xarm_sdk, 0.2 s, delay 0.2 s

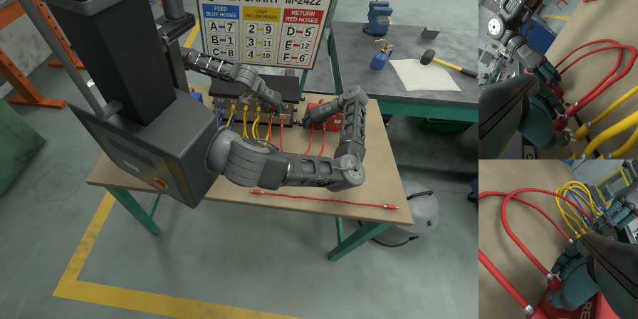R 557 -321 879, 26 17 -95, -53 85 0, 29, tips 15 25 124, 24 69 126, 6 68 125, -10 40 66. L 485 -140 938, 30 7 -95, -29 96 -2, 28, tips 15 -25 124, 24 -69 126, 6 -69 125, -10 -40 69. Base. Camera -253 -393 1652, 50 28 -82, 49 -87 0
right.set_servo_cartesian([557.3, -321.3, 879.0, 179.7, 18.0, -148.3])
right.set_gripper_position(252)
right.move_thumb(15.3, 24.9, 124.3)
right.move_index(23.6, 68.6, 125.8)
right.move_middle(6.2, 68.2, 125.4)
right.move_ring(-10.1, 40.3, 65.8)
left.set_servo_cartesian([485.2, -139.7, 937.5, -178.7, 17.8, -162.5])
left.set_gripper_position(252)
left.move_thumb(15.4, -25.4, 124.1)
left.move_index(23.9, -68.9, 125.9)
left.move_middle(6.3, -68.8, 125.3)
left.move_ring(-9.9, -39.7, 68.6)
base.move(0.0, 0.0, 0.0)

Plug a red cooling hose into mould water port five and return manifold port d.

right.set_servo_cartesian([546.9, -353.9, 907.0, 178.4, 16.6, -159.2])
right.set_gripper_position(249)
right.move_thumb(15.7, 24.8, 124.4)
right.move_index(23.6, 68.5, 125.8)
right.move_middle(6.2, 68.1, 125.4)
right.move_ring(-10.1, 40.3, 65.1)
left.set_servo_cartesian([461.0, -141.1, 966.5, -177.3, 16.4, -150.3])
left.set_gripper_position(251)
left.move_thumb(15.2, -25.5, 123.9)
left.move_index(23.9, -68.8, 125.9)
left.move_middle(6.3, -69.1, 125.3)
left.move_ring(-9.9, -40.5, 67.2)
base.move(0.1, 0.0, 0.0)
